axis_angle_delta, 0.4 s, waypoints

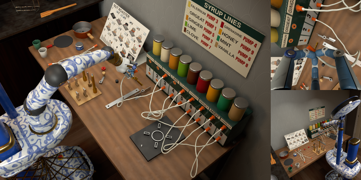R 615 -91 202, 56 -9 -82, -81 12 -57, 1, tips 0 -8 129, 9 2 135, -9 2 134. Base. Camera -15 -992 1324, 38 53 -76, 81 -59 0

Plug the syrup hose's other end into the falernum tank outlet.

position: 7.7 3.1 -2.7; rotation: -0.02 -0.07 1.00 7.3; gripper: 0.7; thumb: 0.0 1.0 -0.6; index: -2.4 -1.0 -2.1; middle: 2.3 -1.0 -2.1
base: 0.0 0.0 0.0
